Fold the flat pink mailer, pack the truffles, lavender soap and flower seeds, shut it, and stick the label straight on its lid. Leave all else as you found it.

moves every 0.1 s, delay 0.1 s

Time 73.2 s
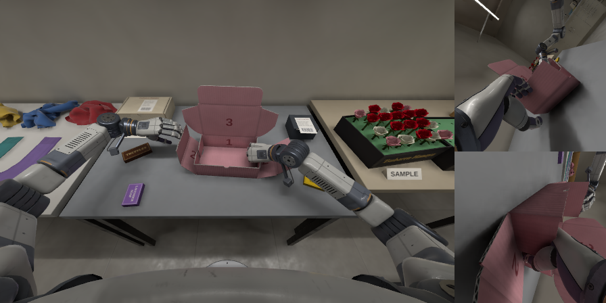C550 R529634363505570572401511496000t516539624i521551625m504549624r488546621l472549609e608605275 L445613366564573524423562518061t515491624i522415625m504415625r487415622l473413609e378584284 E500550

L535500503506507492500
L536502503506506495500i499500500m500500499
L533504502506504500500
L530505501506501506500
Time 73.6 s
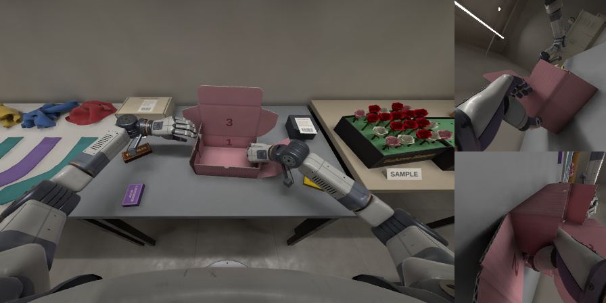C550 R529635362505570572401511496000t517539624i521551625m504549624r488546621l472549609e608606275 L458611366574563523433568530061t515491624i521416625m504415626r487415622l473413609e388593290 E500550

L524506500506498512500
L520508499507496515500e492490500
R502512499 L515510498507494517500e488487499
R502510499 L511512498506493518500e489486500
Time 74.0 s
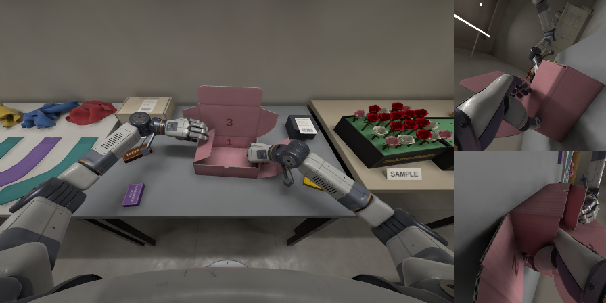C550 R529635362505570572401511496000t517539624i521551625m504549624r488546621l472549609e608606275 L470614366565570530424555536060t515491624i520416625m504415625r487415622l473413609e389592291 E500550

R501509500 L509514498504493517500i501499500
R501507500 L507516498503493516500
R501505500503500500500 L504516498502494512500
R500504500 L502514499502495508500t500499500
